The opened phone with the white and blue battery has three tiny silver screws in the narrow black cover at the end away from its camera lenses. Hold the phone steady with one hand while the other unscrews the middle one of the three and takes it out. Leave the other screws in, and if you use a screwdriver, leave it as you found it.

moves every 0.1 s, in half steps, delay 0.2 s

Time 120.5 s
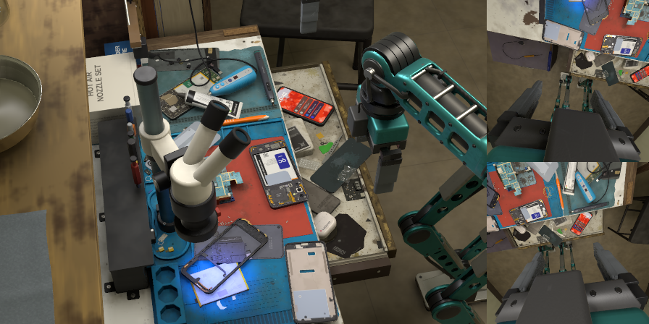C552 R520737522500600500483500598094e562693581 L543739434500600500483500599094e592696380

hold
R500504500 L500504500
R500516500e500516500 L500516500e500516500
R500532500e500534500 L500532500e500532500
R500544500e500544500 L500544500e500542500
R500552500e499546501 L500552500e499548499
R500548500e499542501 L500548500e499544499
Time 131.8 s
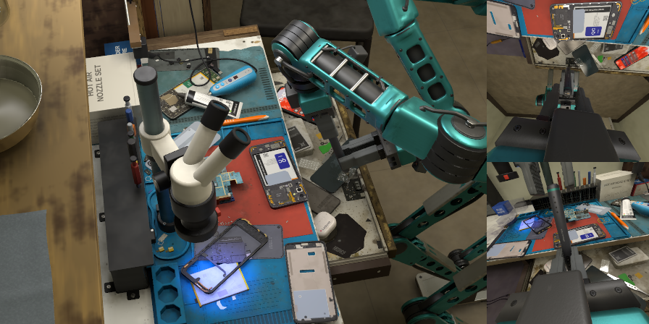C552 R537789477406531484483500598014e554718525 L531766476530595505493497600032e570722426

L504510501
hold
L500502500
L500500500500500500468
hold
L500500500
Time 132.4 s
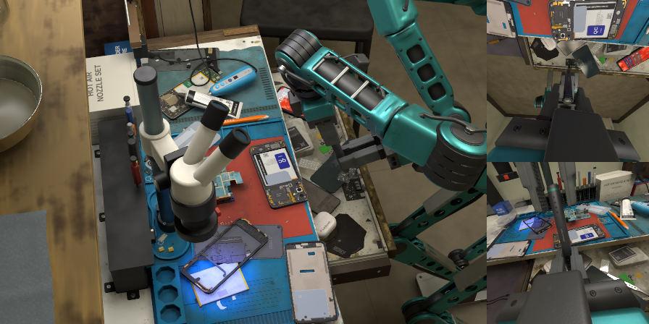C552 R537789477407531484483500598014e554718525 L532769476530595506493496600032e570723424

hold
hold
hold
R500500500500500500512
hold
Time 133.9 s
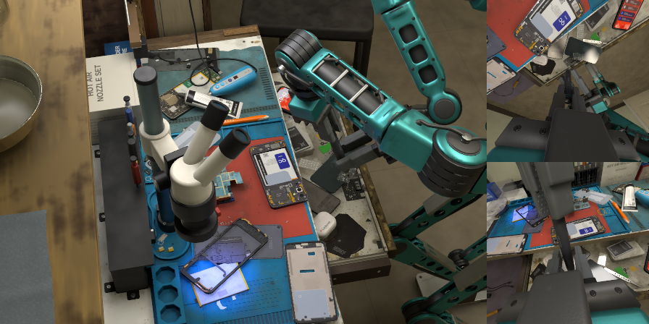C552 R536789477417554486483499599026e555713536 L532769476530595506567475570015e569727424

R497498500505500473500 L501500501527586505500e500508500
R497498500503500483500 L500500500517552503500
L500498500506518503500
hold
L500500500500500500500
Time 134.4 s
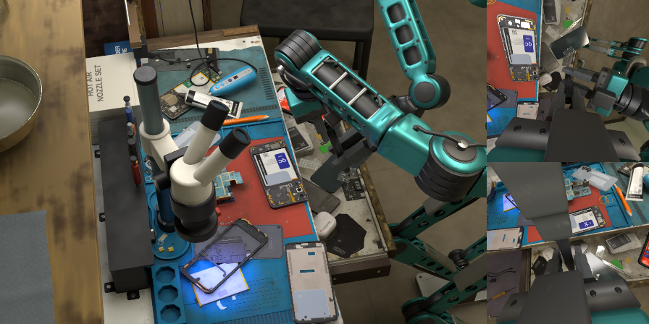C552 R535788477428569488483500599026e555711543 L532769476530595505594469516015e569729424

hold
R500502500500500500473
hold
R500500500
hold
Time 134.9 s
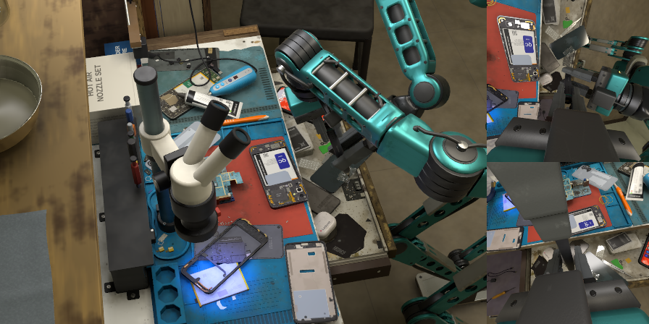C552 R535788477428568488483500599021e555711543 L532769476530595505594469516015e569729424

hold
hold
L500500500500500500512
hold
hold
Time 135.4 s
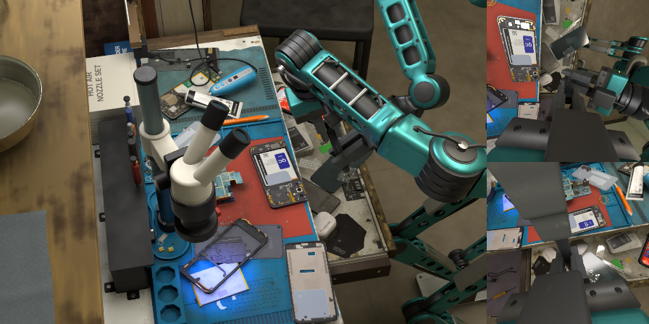C552 R535788477428568488483500599015e555711543 L532769476530595506594469516015e569729424

hold
hold
hold
hold
hold
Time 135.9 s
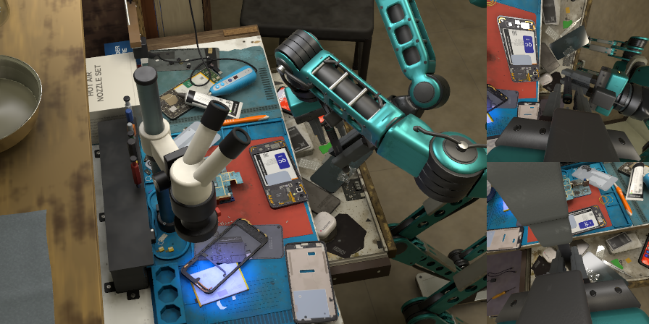C552 R535788477428568488483500599015e555711543 L532769476530595506594469516027e569729424

hold
hold
hold
L497488500
L493476499
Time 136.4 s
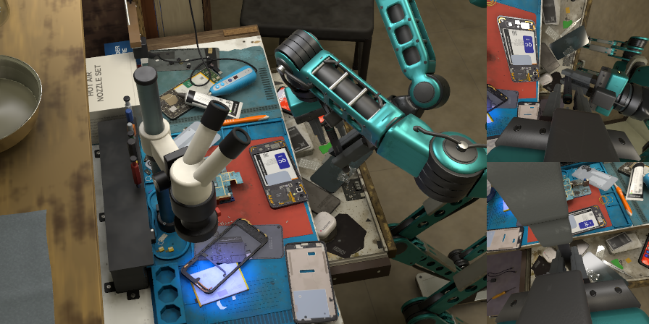C552 R535788477428568488483500599015e555711543 L532769476530595506594469516027e569729424

L489464497e503470523
L486460494e508464523
L485464487503494506500e509474497
L485480479507486510500e509486463
L483494466511480517500
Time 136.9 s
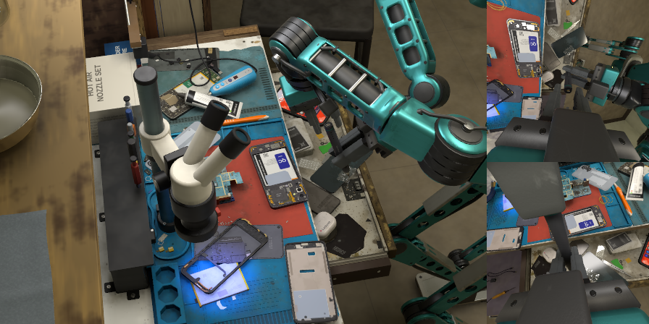C552 R535788477428568488483500599015e555711543 L530761475530595506594470516027e570724427

R499500501 L483506460513476519496
R489492514499498504500 L483518466514474520500
R474482528497494511500 L481532474514474520490
R458470543496490518500 L480542483514474520500
R447460555496488521500 L479550487515474521493
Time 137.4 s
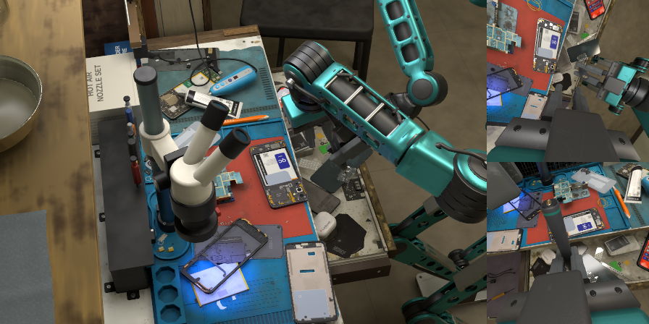C552 R533787479427567486482500598015e556710544 L525762467511597521593482534018e573723410

R446458562494488523500e526490598 L479552490515476521500
R444458560493486524500e526512606 L479552490514476520497
R446462553494486523500e521542611 L479552487514474520500
R446472545494488520500e519562599 L478554488512474521495
R449488522496494513500e506558558 L473562493513476519500
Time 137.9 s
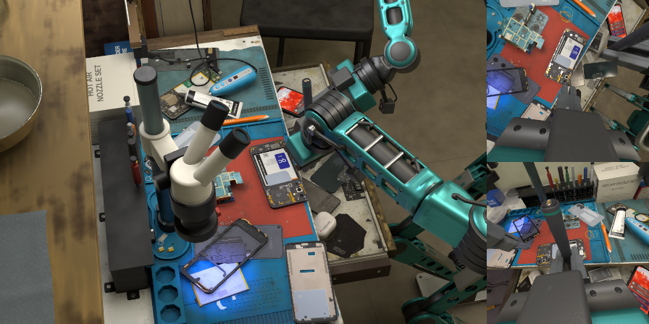C552 R519776494417549474470500595015e561710568 L519776463485593534584494554003e578731394

R449508502e491544517 L470568501511480517500
R452520485500500503500 L473562504508486511500
R456524478 L480546505504490507500
R465520481 L487524504e499508501
R476514484 L496508501501498501500e500500500
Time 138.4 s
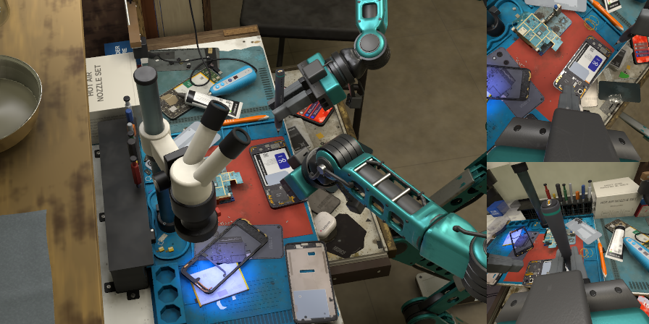C552 R505777496415542469466499594015e561723581 L512792463465586538573499568000e581741387

R489508491 Le503496497
hold
hold
hold
hold
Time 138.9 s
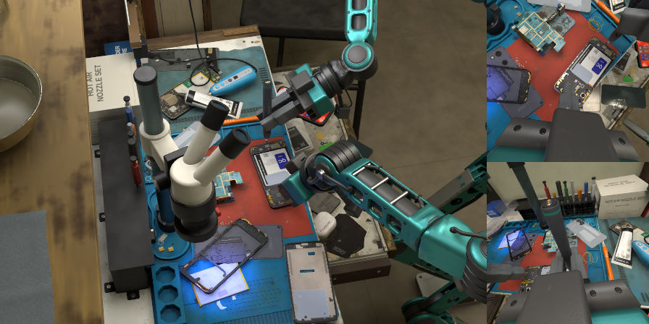C552 R500779494415542469466500594015e558725576 L511794463464585538572500569000e581741388

hold
hold
hold
hold
hold
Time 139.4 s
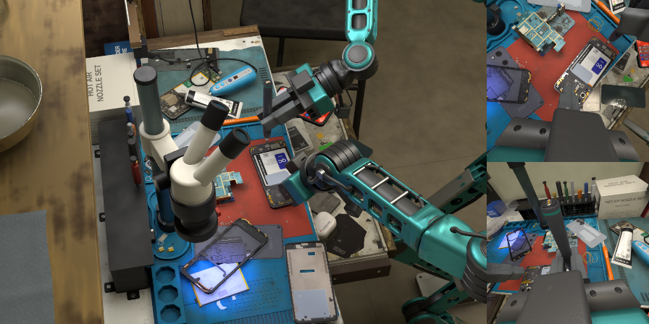C552 R500779494415542469466500594015e558725576 L511794463464585538572500569000e581741388

hold
hold
hold
hold
hold
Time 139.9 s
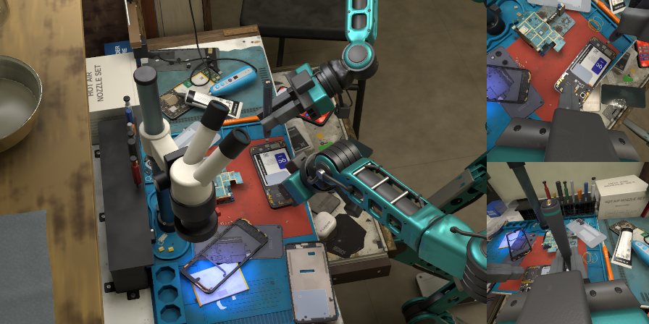C552 R500779494415542469466500594015e558725576 L511794463464585538572500569000e581741388

hold
hold
hold
hold
hold
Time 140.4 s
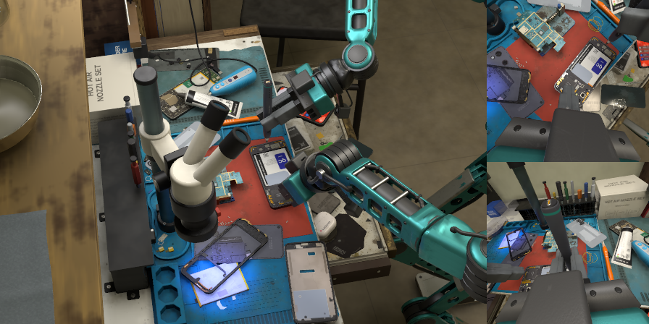C552 R500779494415542469466500594015e558725576 L511794463464585538572500569000e581741388

hold
hold
hold
hold
hold
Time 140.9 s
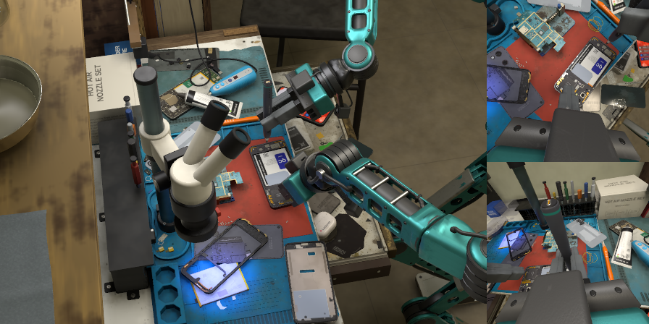C552 R500779494415542469466500594015e558725576 L511794463464585538572500569000e581741388

hold
hold
hold
hold
hold
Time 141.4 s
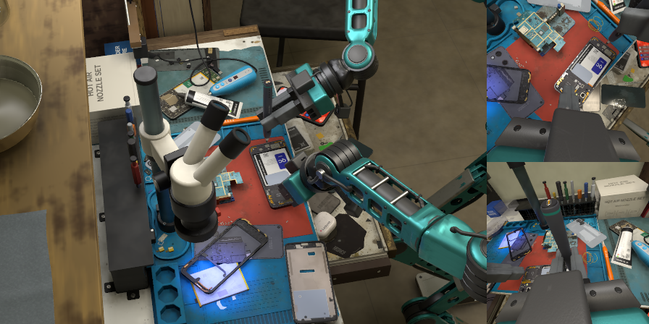C552 R500779494415542469466500594015e558725576 L511794463464585538572500569000e581741388

hold
hold
hold
hold
hold
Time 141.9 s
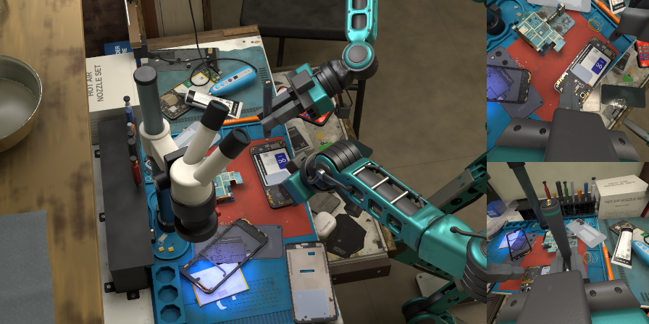C552 R500779494415542469466500594015e558725576 L511794463464585538572500569000e581741388

hold
hold
hold
hold
hold
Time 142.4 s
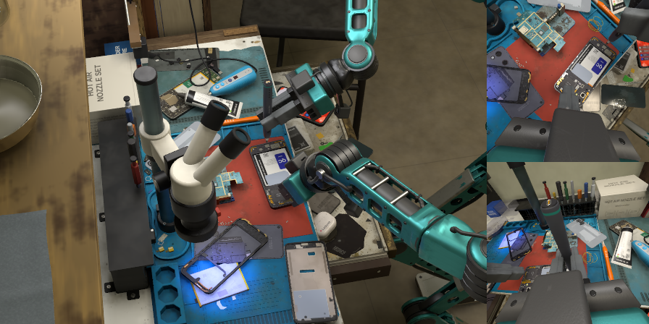C552 R500779494415542469466500594015e558725576 L511794463464585538572500569000e581741388

L503510500
R500502500 L506518500499502501500
R501504501 L504520499
R503504500 L501516499
R503502500 L500512500
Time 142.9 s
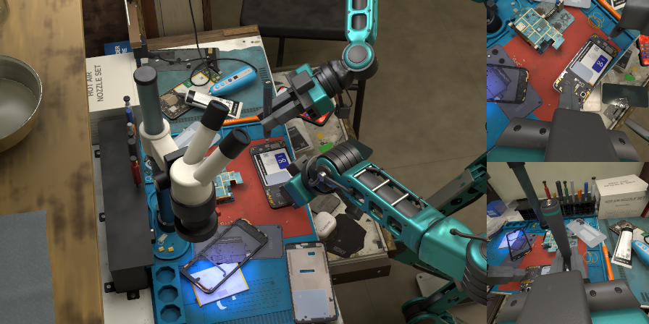C552 R500780494415542469466500594015e558725576 L512797463463585538573501569000e581743388

R503502500 L500508500
R503502500 L500506500
L500506500
R500502500
hold
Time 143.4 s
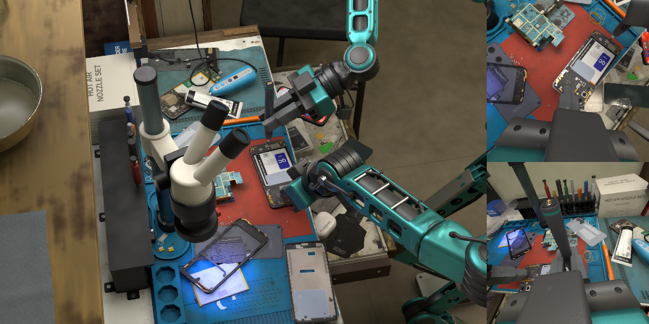C552 R501780494415542469466500594015e558726576 L512799463463585538573501569000e581744388

hold
hold
R500500500
hold
hold
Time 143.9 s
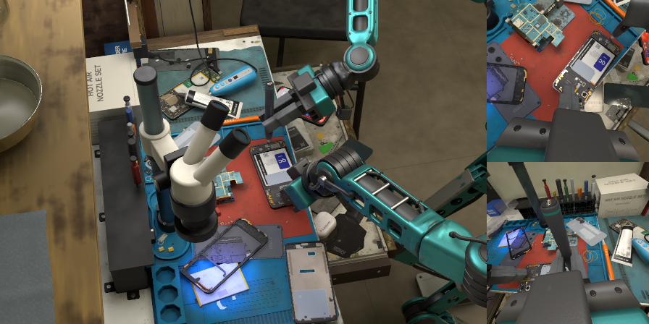C552 R501781494415542469466500594015e558726576 L512799463463585538573501569000e581744388

hold
hold
hold
hold
hold
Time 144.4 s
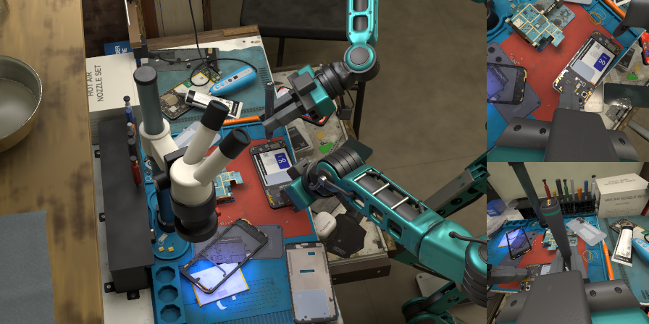C552 R501781494415542469466500594015e558726576 L512799463463585538573501569000e581744388

hold
hold
hold
hold
hold
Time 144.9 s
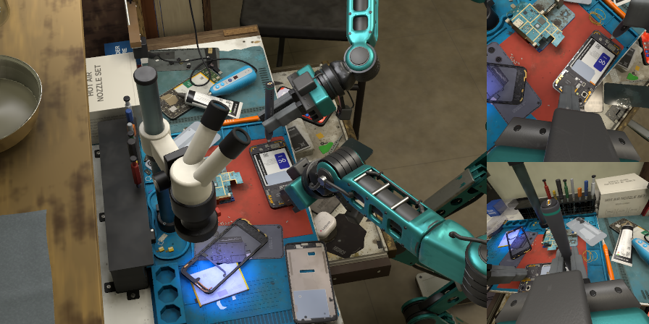C552 R501781494415542469466500594015e558726576 L512799463463585538573501569000e581744388

hold
hold
hold
hold
hold
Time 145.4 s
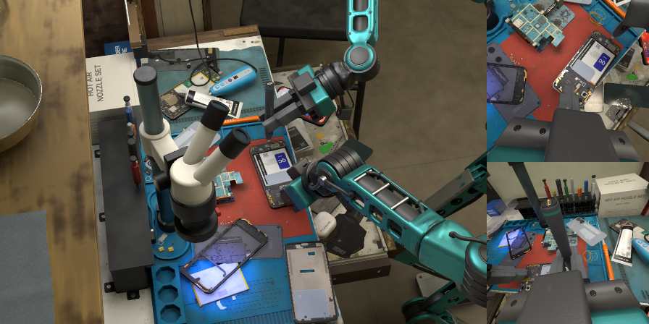C552 R501781494415542469466500594015e558726576 L512799463463585538573501569000e581744388

hold
hold
hold
hold
hold
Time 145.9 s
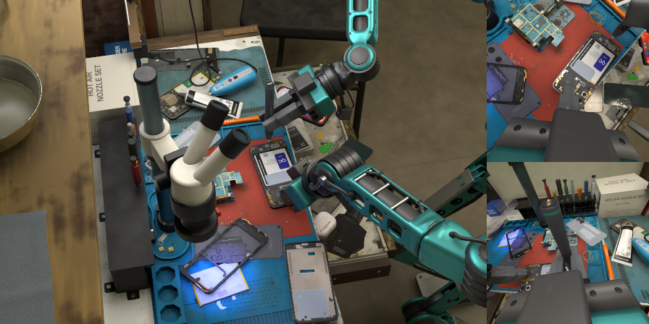C552 R501781494415542469466500594015e558726576 L512799463463585538573501569000e581744388

hold
hold
hold
hold
hold
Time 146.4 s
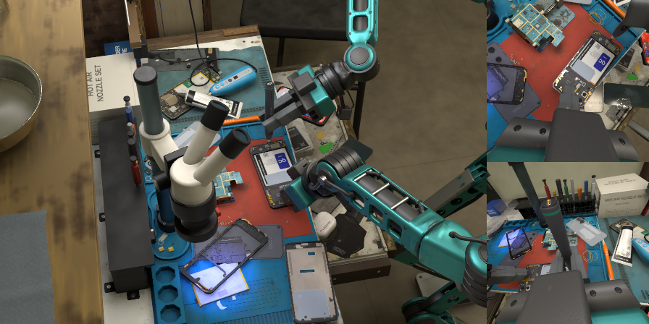C552 R501781494415542469466500594015e558726576 L512799463463585538573501569000e581744388

hold
hold
hold
hold
hold
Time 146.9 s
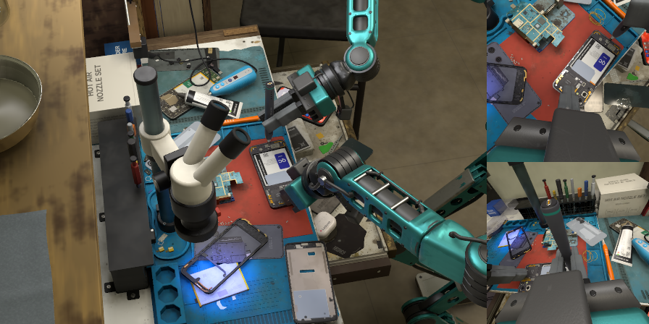C552 R501781494415542469466500594015e558726576 L512799463463585538573501569000e581744388

R500504500
R500508500
R499508499
R499508499
hold
